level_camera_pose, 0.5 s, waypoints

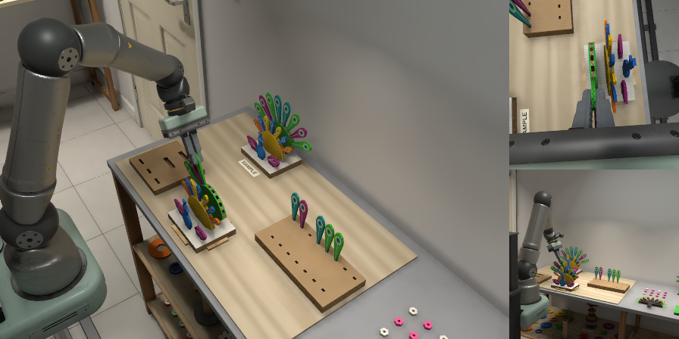R -148 796 964, 27 88 -39, -82 0 -57, 5. Camera 971, 0 65 76, 100 0 0
R463699491527588461418500443005

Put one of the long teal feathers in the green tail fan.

R463697492526589462418500443018
